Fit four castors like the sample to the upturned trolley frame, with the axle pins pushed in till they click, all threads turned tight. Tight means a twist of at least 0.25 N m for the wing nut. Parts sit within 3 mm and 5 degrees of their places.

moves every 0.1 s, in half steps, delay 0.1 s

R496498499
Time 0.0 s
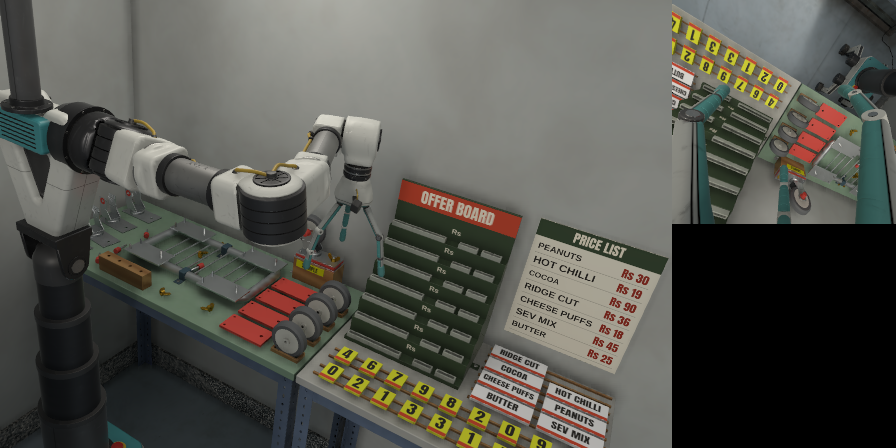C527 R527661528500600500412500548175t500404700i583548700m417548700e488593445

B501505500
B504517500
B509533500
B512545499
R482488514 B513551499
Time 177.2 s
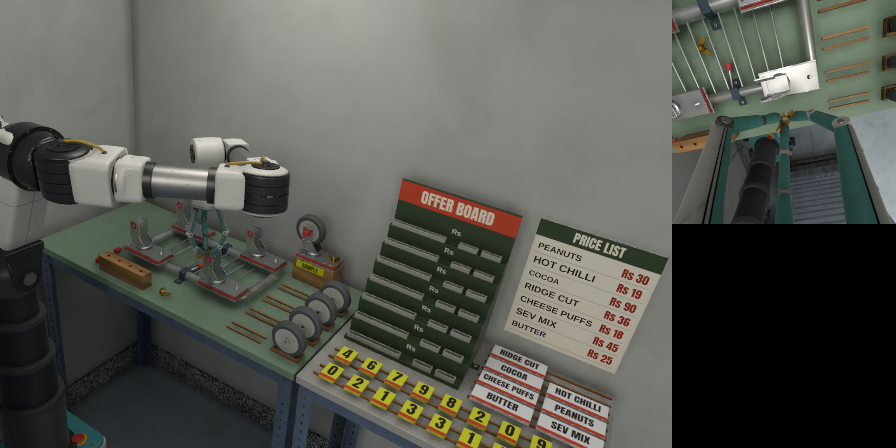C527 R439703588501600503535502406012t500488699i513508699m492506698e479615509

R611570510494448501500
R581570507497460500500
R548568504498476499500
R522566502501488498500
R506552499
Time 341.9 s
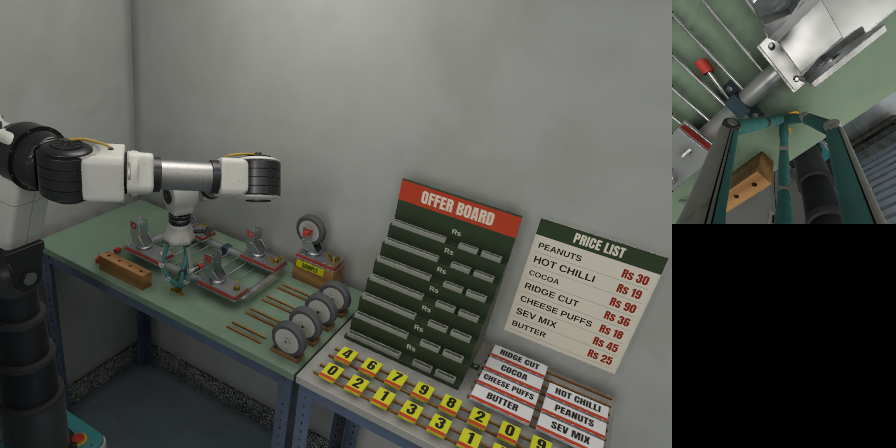C527 R416738596500600500485500401000t500494700i505503700m495503700e472624542

R499506507
R500506510
R499508512
R498508509
R497508508
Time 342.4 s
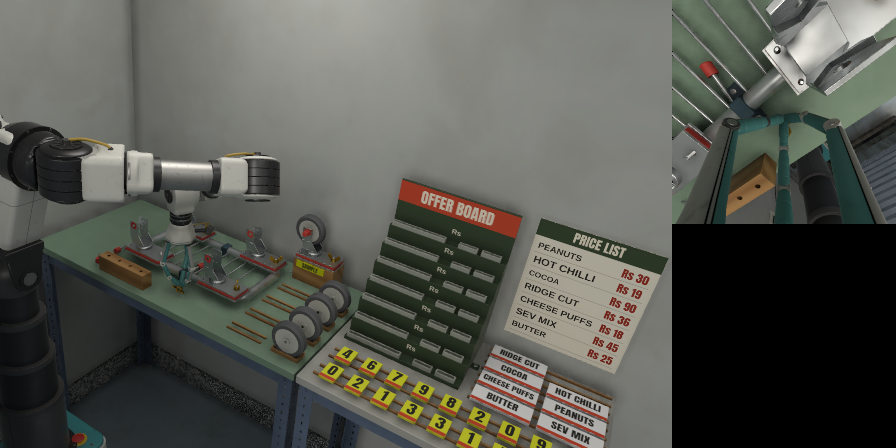C527 R416738598500600500485500401000t500494700i506501700m496502700e472624543

R498508506m506498498
R498504509t500505498m507497497
R498502509
R498492506
R499474502
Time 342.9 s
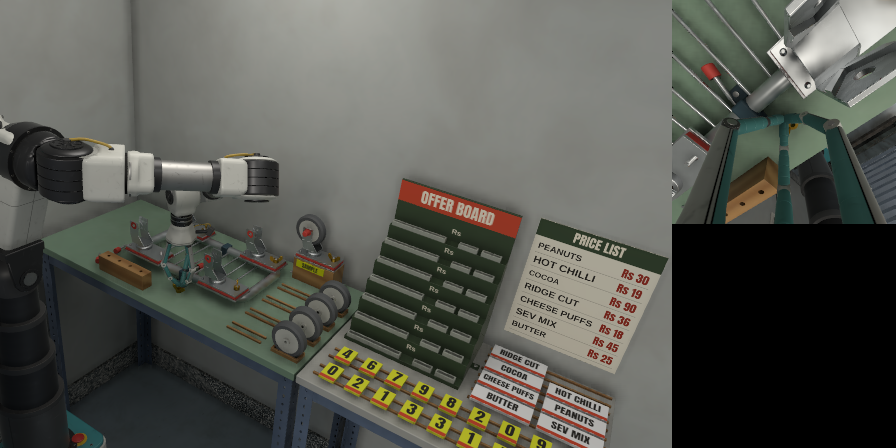C527 R416740599500600500485500401000t500494700i505502700m495503700e471625544

R496466492t500503498i495497497m505498497
R494472478t500496499i502501498m498502498
R492486474t500489500i510506499m490506500e509486482
Rt500487501i512507501m488507501e507494485
R496496492i509506501m491505501
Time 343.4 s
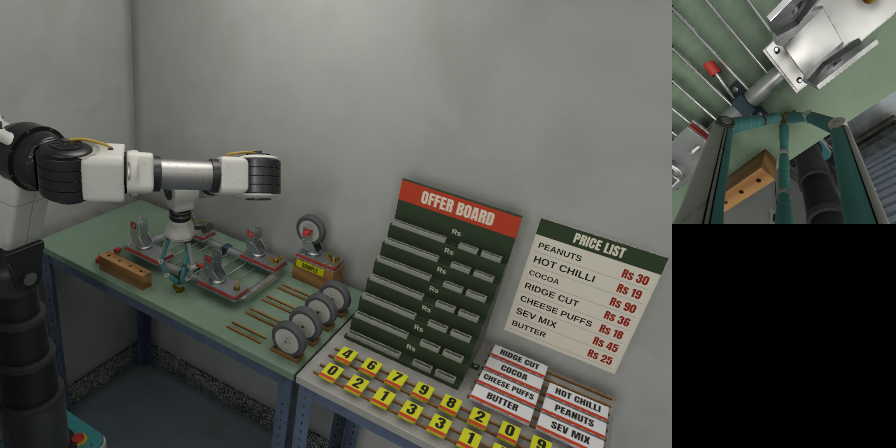C527 R416736597500600500485500401014t500486699i511506699m489507699e472623542

Rt500498500i503502500
hold
hold
R497500498500514500500
R496504495500526500500
R495510494500532500500
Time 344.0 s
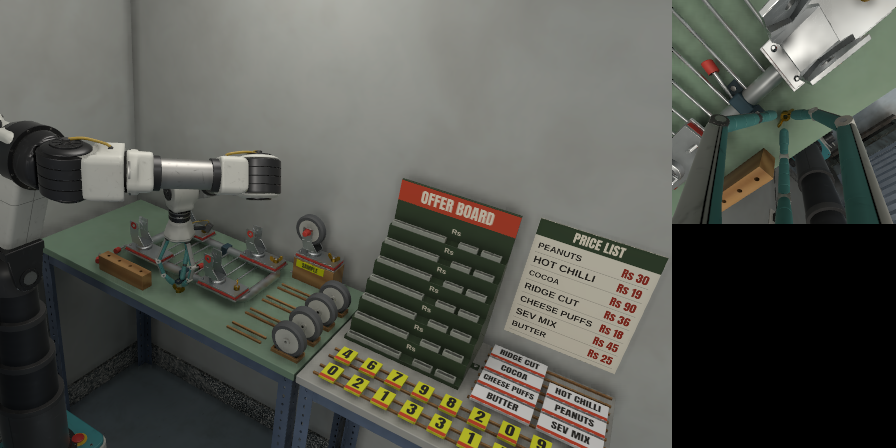C527 R416736596500600500484500401026t500481699i517509699m483510700e472623541

R495514494500528500500
R495522496500518500500
R497526498500510500500
R497526500e499508504
R497522500e499506504
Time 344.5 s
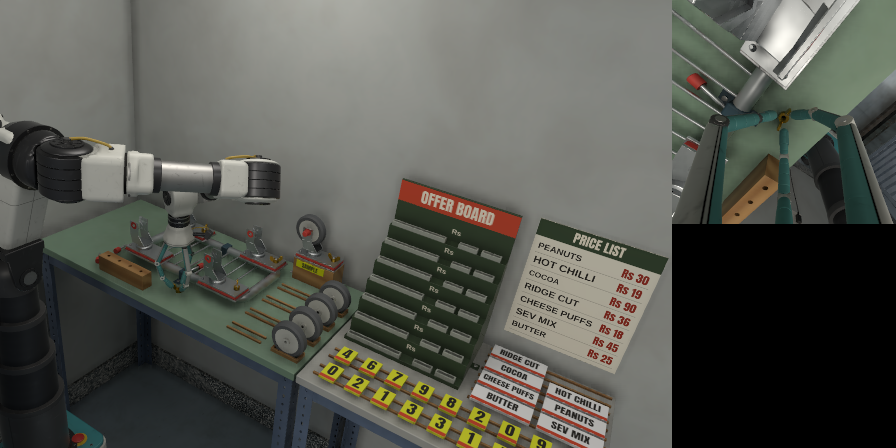C527 R415739595500600500467500406026t500481699i517509699m483510700e472626541

hold
hold
R498500499
Rt500505500i496498500m504497500
hold
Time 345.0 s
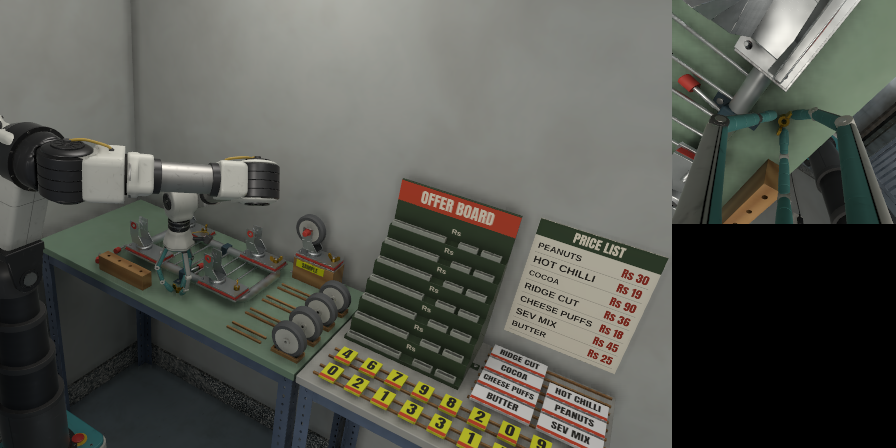C527 R415742595500600500466500406025t500481699i516509699m483510700e472626542

Rt500505500i496498500m505497500
Rt500505500i496498500m505497500
Rt500501500i496497500
Rt500502499i499499499m501499499
Rt500506497i494496497m506496497
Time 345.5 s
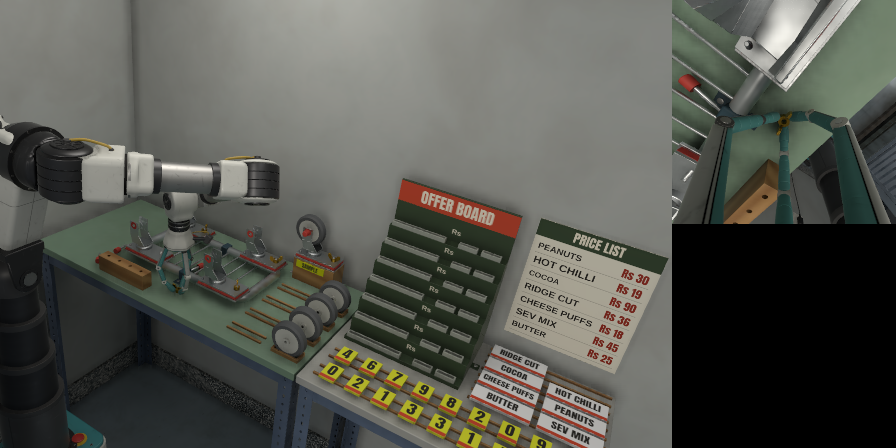C527 R415742595500600500466500406016t500486700i512507700m488507700e472626542

Rt500511496i489493495m511494495
Rt500512496i487491495m514492495
Rm513492495
Ri487491495
Rm511492496
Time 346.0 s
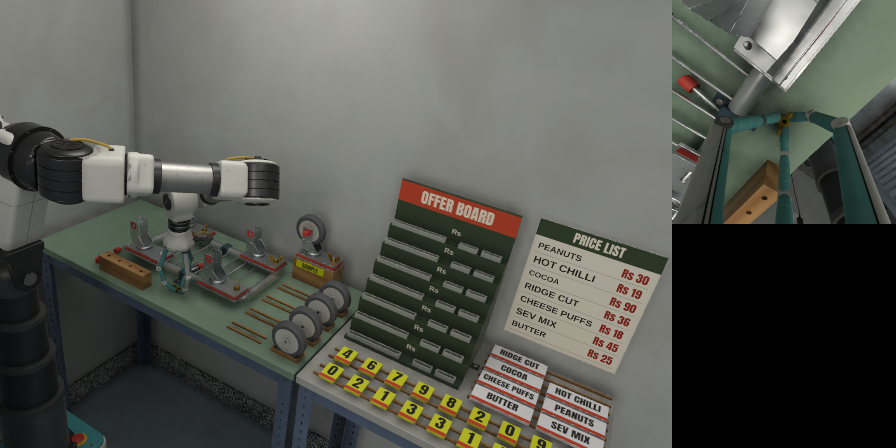C527 R416743595500600500466500406013t500488699i511507699m490507699e472626542

hold
hold
R492476507501490498500
R485454516500474500500
R470440538500444500500
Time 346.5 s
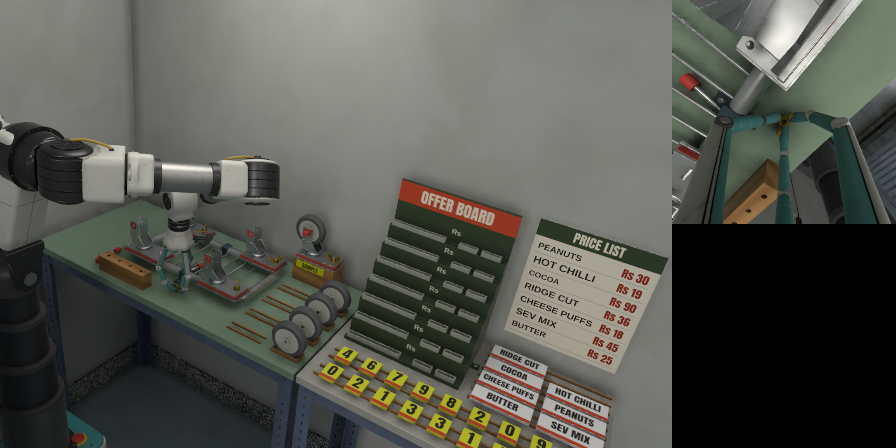C527 R415741596500600500469500405013t500487699i511507699m489507699e472626542

R457444555500414500500i488490495m512492495
R447454568500394500500
R442460574500386500500e465474571
R442462574500386500500
R445464574500386500500
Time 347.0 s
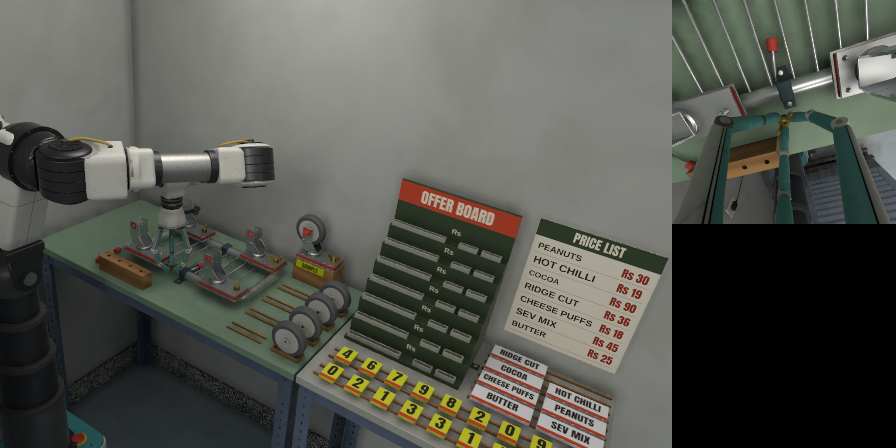C527 R406731608500600500534500406013t500487699i511507699m489507699e467621553

R445466574500386500500
R447470571500388500500
R453482560502406501500
R464496546502428501500
R478504526502456501500
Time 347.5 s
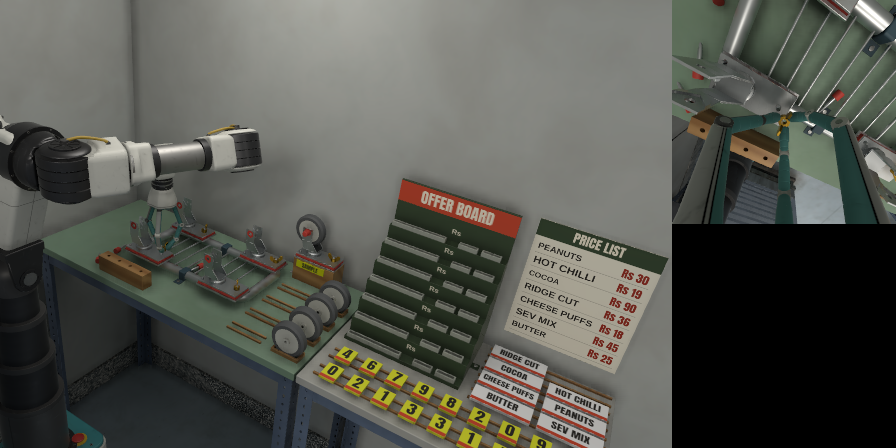C527 R396725623500600500590500457013t500487699i511507699m489507699e457618568

hold
hold
Ri488490495m511491495
hold
hold
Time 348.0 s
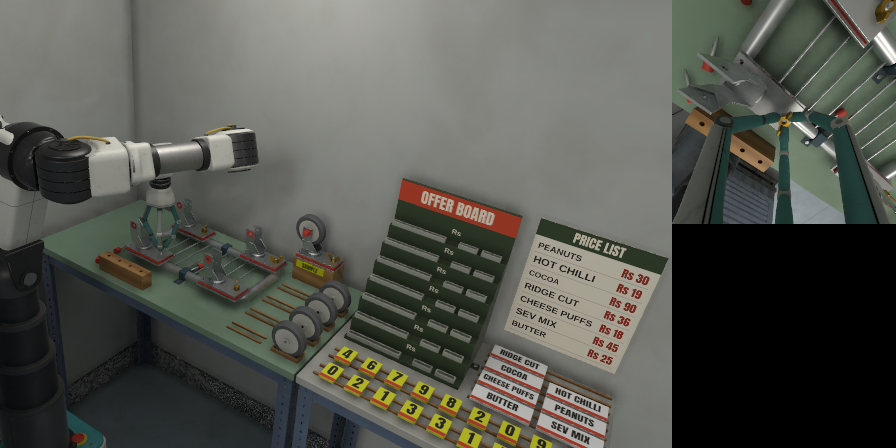C527 R394726626500600500595500470013t500487699i511507699m489507699e455619570

R497502498
R497506498
R498510499
R498512499
R498514499e498502503
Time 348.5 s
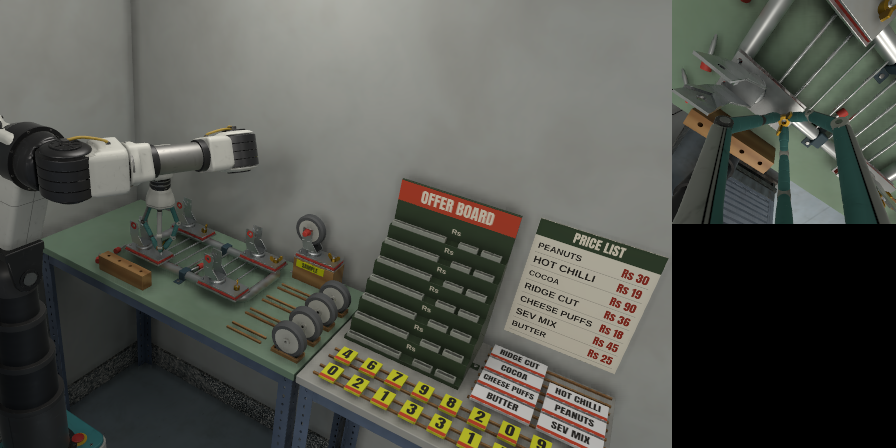C527 R394727625500600500595500470013t500487699i511507699m489506699e455620570

R497516500e498502503
R497512500i489489495e498502503
Re500506500
hold
hold
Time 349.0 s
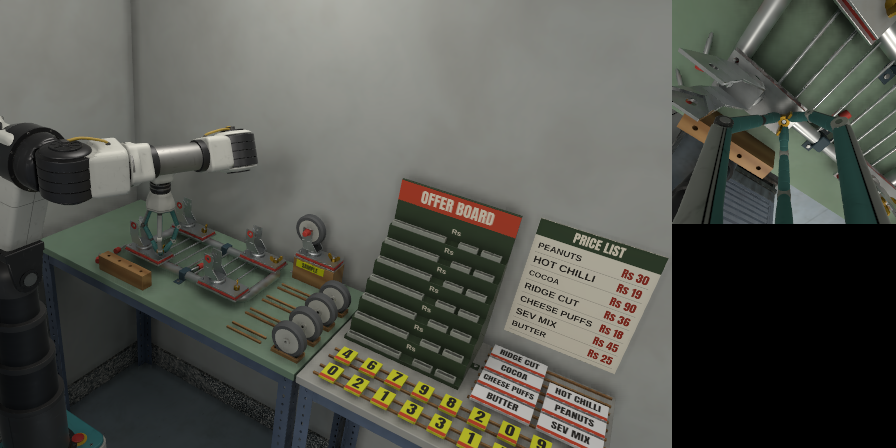C527 R394730625500600500595500470013t500487699i511507699m489506699e454620571

hold
R498500499498546499500
R498500499498592499500
R496500499500626500500
R496500499501636498500i487493495m509488496
R496500499501640498500
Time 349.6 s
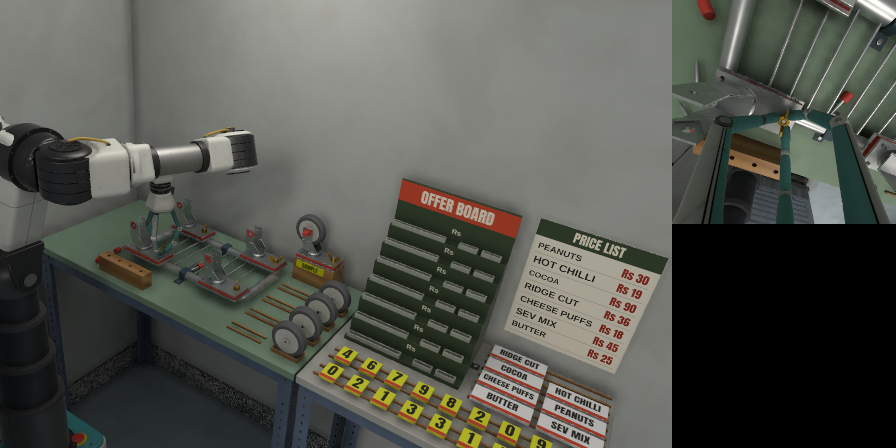C527 R394730625500600500575500434012t500487699i512503699m491509698e454621571

R497500500500642500500i486495495m507486496e502500497
R497500500500642500500
R497500500500642500500
R497500500500640500500
R497500500500640500500i487495495m507485495
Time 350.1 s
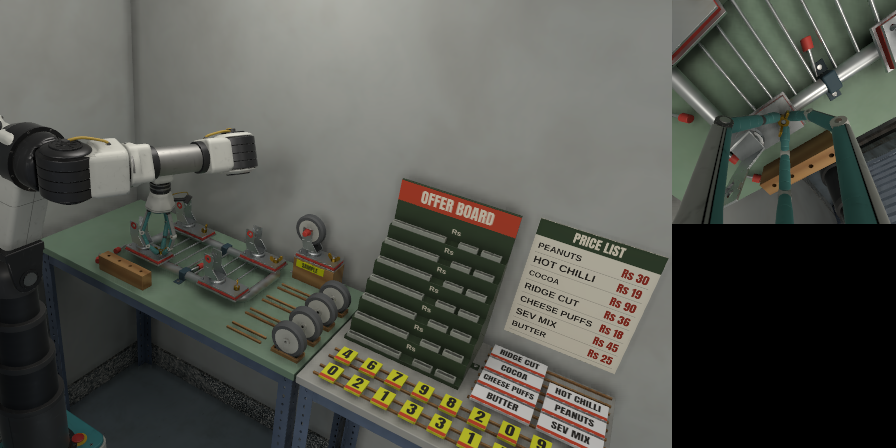C527 R394730625500600500483500402012t500487699i511504699m490508699e454622571

R497500500501640498500
R497500500501642498500e501504498
R497500500500642500500
R499500502500642500500i487496496
R499500502500640500500
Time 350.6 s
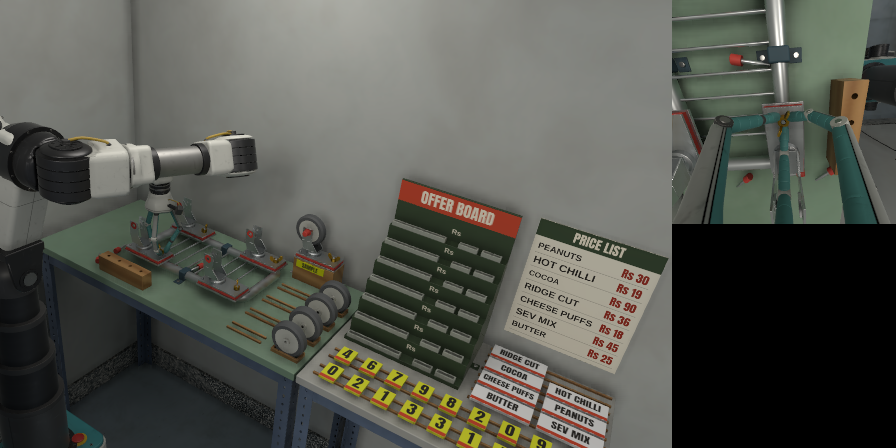C527 R394730625500600500407500464012t500487699i511505698m489507699e455623570

R499500502500634500500t500509498i491497497m507490497e502504497
R499500502500596500500t500503499i497498499m502496499
Rt500499500i501500500m500501500
R500500500t500499500i501500500m499500500
Rt500498500i501501500m498500500
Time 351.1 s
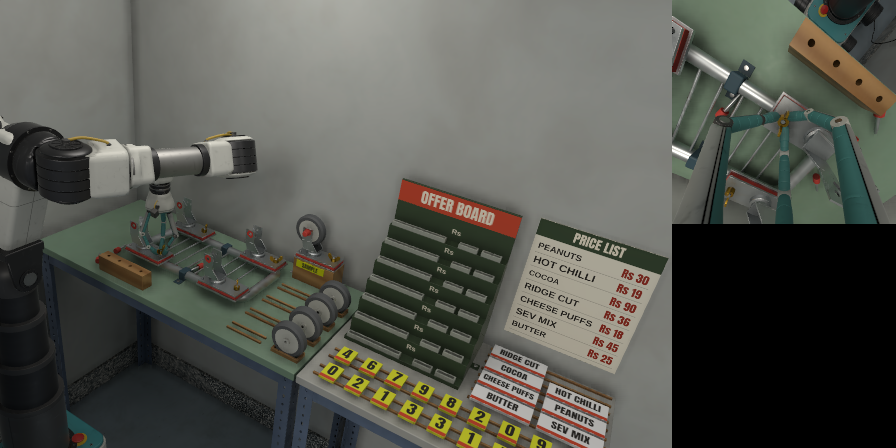C527 R394730626500600500410500543014t500486699i512505699m489508699e455624570

Rt500498500i501501500m497500500
Rt500498500i502502500m496500500
Rm496500500
hold
Rm498499500
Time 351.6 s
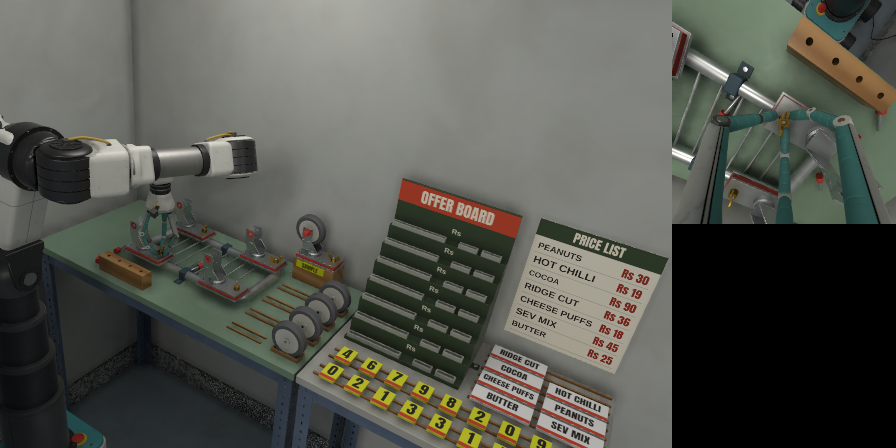C527 R394730626500600500411500545022t500483699i515507699m485510699e455624570

Rm498498500
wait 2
R498472499500492500500m500497500
R500448497502480501500t500498500i502501500m498499500
R502444497503444502500t500491500i507505500m492502500
R505460496505408506500t500486500i512508500m485506499
R505482496507382508500t500485500i514509500m486508500
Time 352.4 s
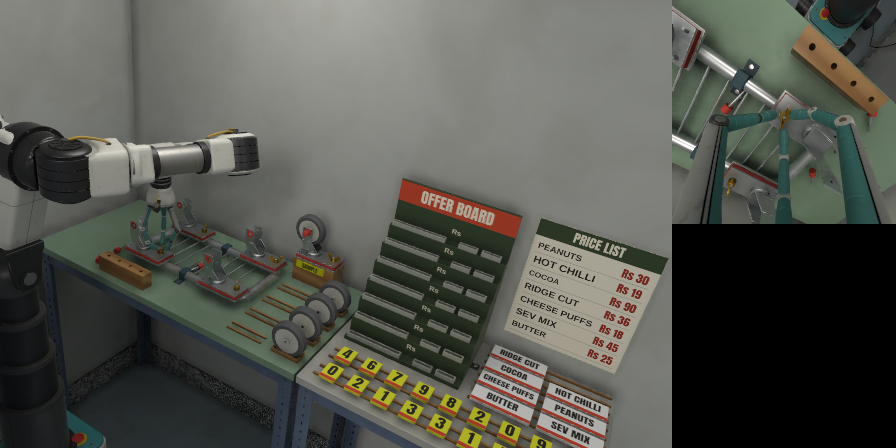C527 R394726626499600501408499538025t500481699i516508699m482510699e456621569

R507492498511372509500m493506500
R505500496514368508500e522508469
R506502495516368505500
R506504495518368504500
R508506496520370503500
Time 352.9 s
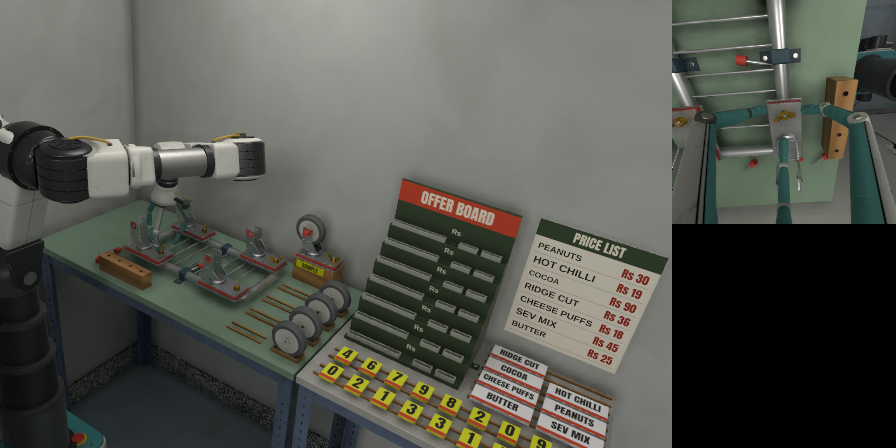C527 R396722625491600504416495446060t500464699i531518699m468518699e461621562

R508506496523370503500
R508508496524370501500
R508508496526370500500e520512468
R508506496528370499500
R508506496531372499500
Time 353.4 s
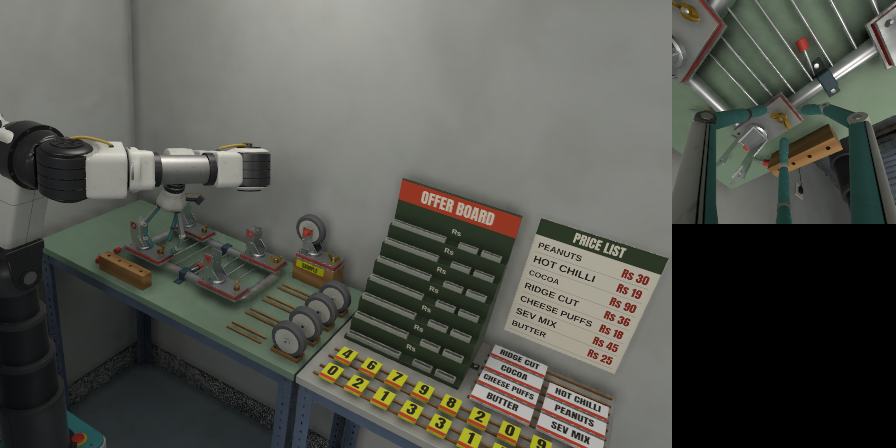C527 R397724625483598508495507400060t500464699i531518699m468518699e465625556

R506506495532372497500
R506506495535372497500
R505510496534378496500e514522465
R504520498525414497500e508520476
R501528498514454498500e502516491
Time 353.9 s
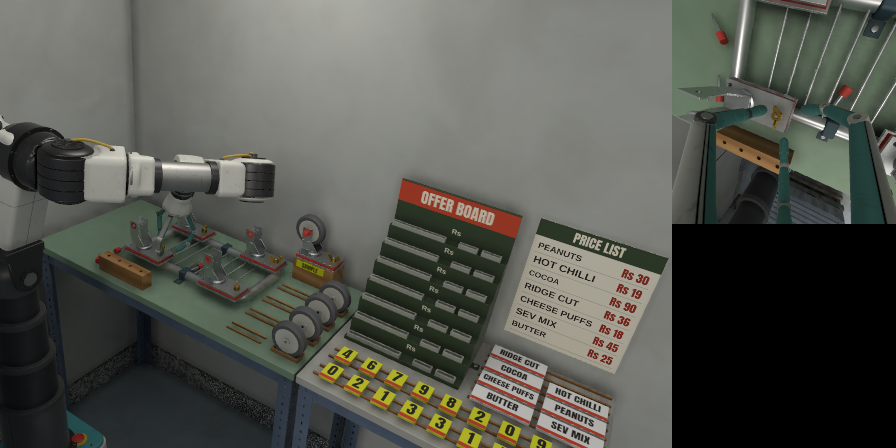C527 R399726624475596512576527441060t500464699i532518699m468518699e469628549

R498528499
R499520502
R509510507
R522502514
R535498510
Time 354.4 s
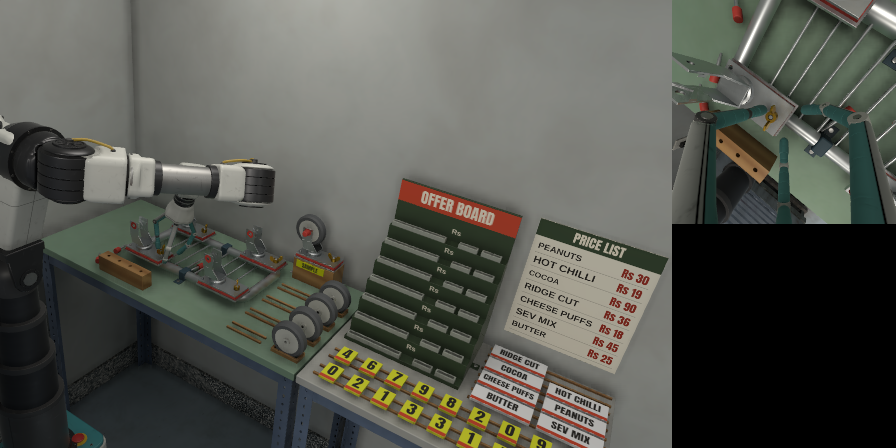C527 R400731625473596513586529459060t500464699i531518699m468518699e468631548

R541498496
R538498474
R526498457
R504498450t500505499
R483500451t500506499
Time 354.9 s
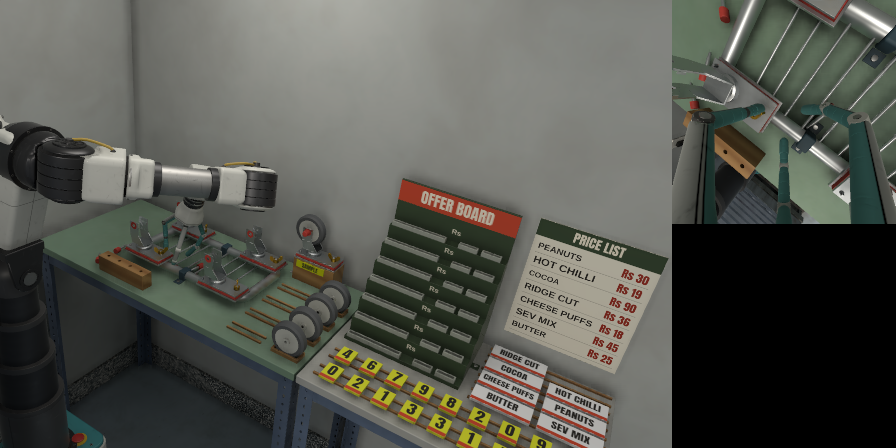C527 R407731623473596513586530459063t500460700i532518699m468518699e471631543

R460500464t500505499
R448500479t500503500
R446498504
R452498526t500497501
R470498542t500495501
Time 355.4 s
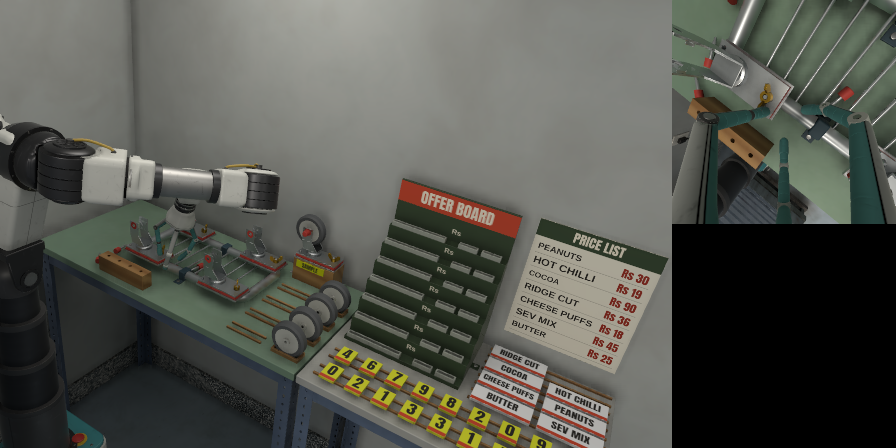C527 R401731617473596513586529459056t500470699i531518699m468518699e471631542

R489498550t500493501
R512498547t500492501
R532498537t500493501e499496504
R546498518e509498482
R551498497e516496467
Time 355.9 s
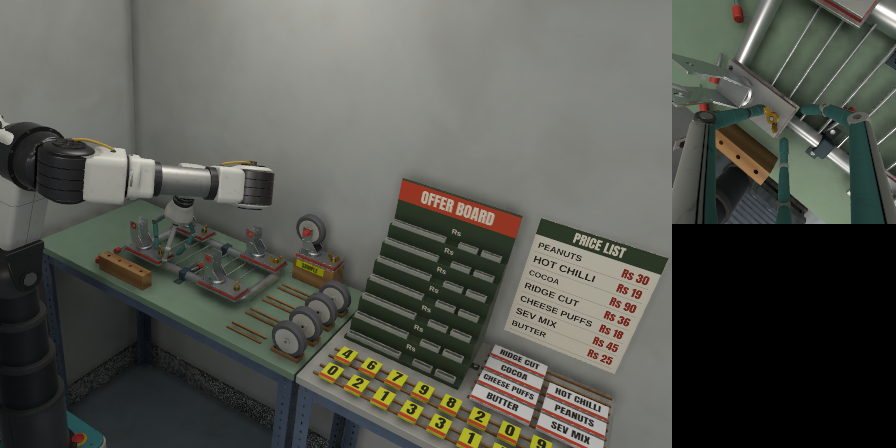C527 R400731626473596512587529459062t500461700i531518699m468518699e468632549

R542498472t500502499
R526498457t500505499
R504498450t500507499
R484498449t500507499
R462498460t500507499
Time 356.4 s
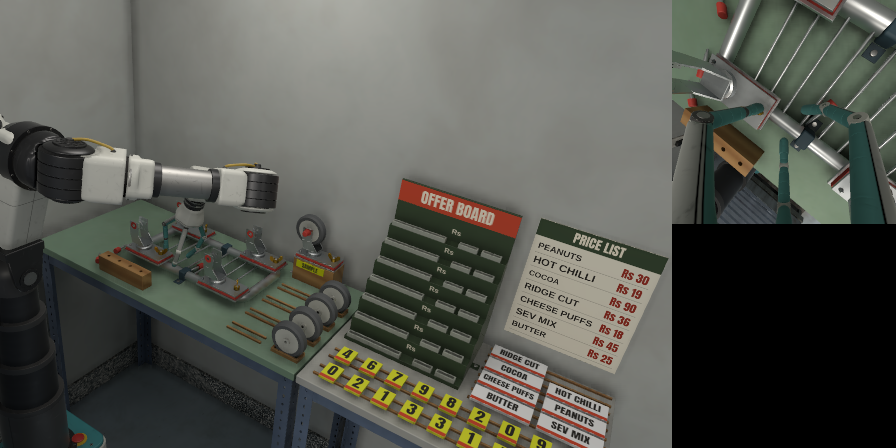C527 R407731622474596513586529459063t500460700i532518699m468518699e471631542

R448500475t500504500
R443498501
R449498523t500498501
R467498543t500496501
R486498550t500493501
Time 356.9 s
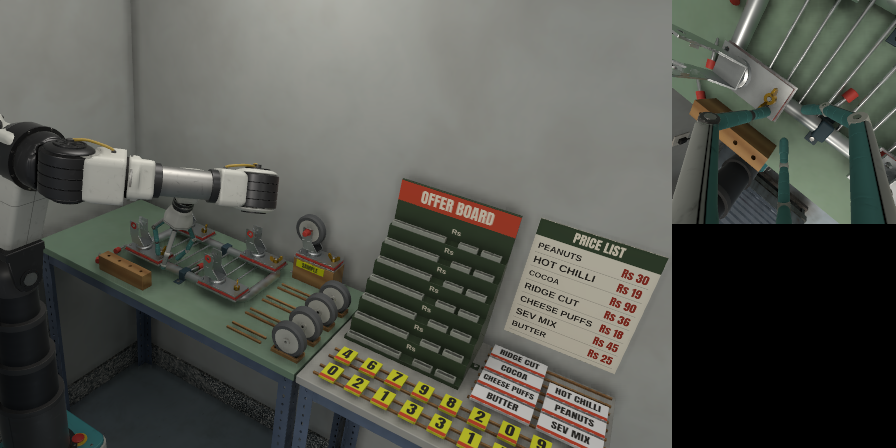C527 R399731618474596513586529459056t500470699i531518699m468518699e470632544

R509498547t500492501
R530498539t500493501
R544498519e507496488
R550498498
R541498474t500502499
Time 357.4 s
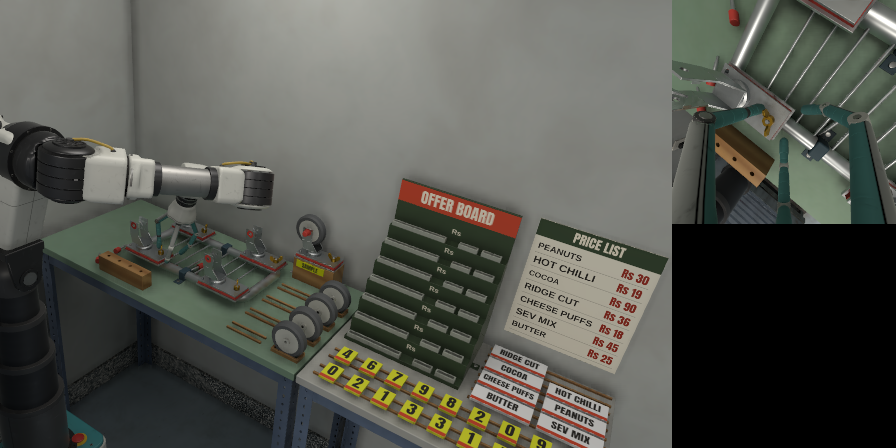C527 R402732627473596512587529459063t500459700i532518699m468518699e468633548

R529498457t500504499
R508498448t500506499
R485498448t500507499
R464500459t500507499
R448500475
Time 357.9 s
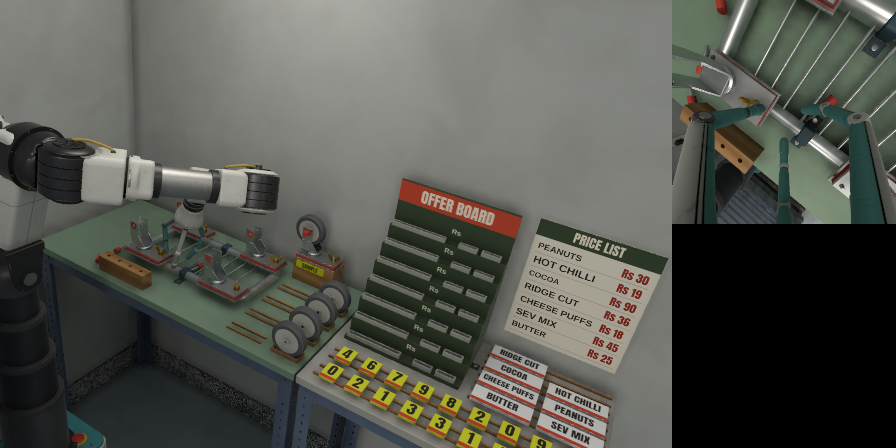C527 R407732620474596513586530459061t500462700i531518699m468518699e472631540

R444500500t500501500
R448498521
R465498539t500497501
R485498549t500494501
R506498548t500492501
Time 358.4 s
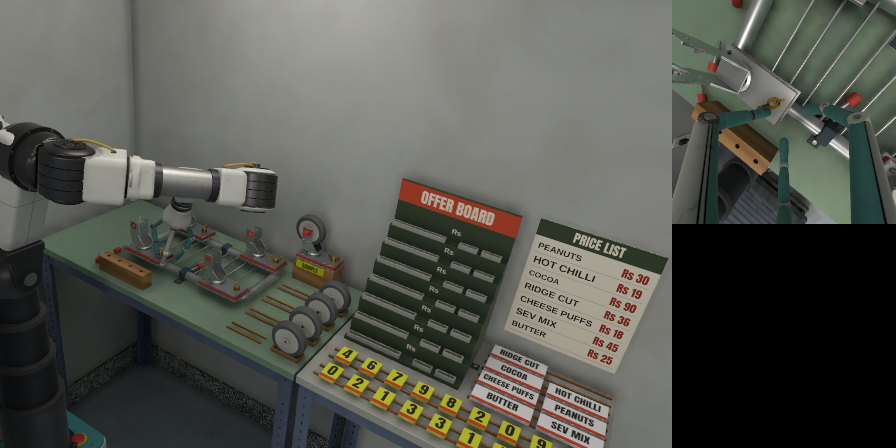C527 R398732620473596513586529459055t500470698i532518699m468518699e470632546

R529498541t500493501
R542498520t500496501
R548498500
R542498475e519492459
R529498459t500504499
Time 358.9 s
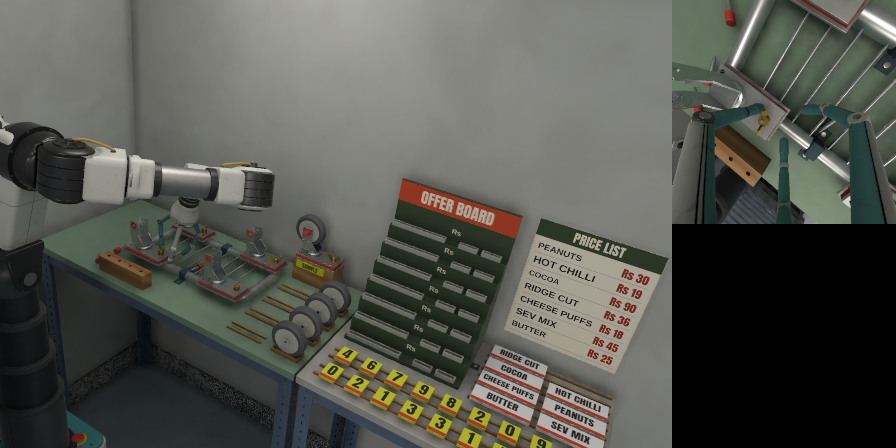C527 R403732626473596512587529459063t500459700i532518699m468518699e469633547

R509498449t500506499
R488500447t500507499
R468500460t500507499
R454500477
R460500489
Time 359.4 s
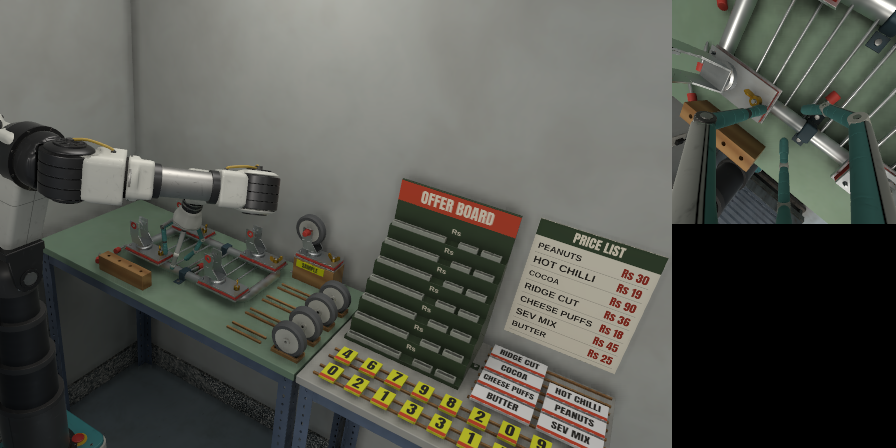C527 R406732618474596513586530459059t500465699i532518699m468518699e472631540

R471494495
R485476496t500496501
R490456497t500494501
R493456499t500493501
Rt500494501
